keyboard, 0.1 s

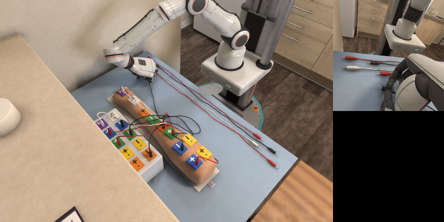R -141 855 915, -5 97 25, 98 0 22, 0, tips 25 53 154, 27 78 156, 9 62 91, -14 58 82, -31 59 74. Base. Camera 860, -3 79 62, 100 3 0

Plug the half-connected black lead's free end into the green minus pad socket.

> d3 r18 s15 k5 e1 j1 thumb 0 1 0 ring 0 1 -1
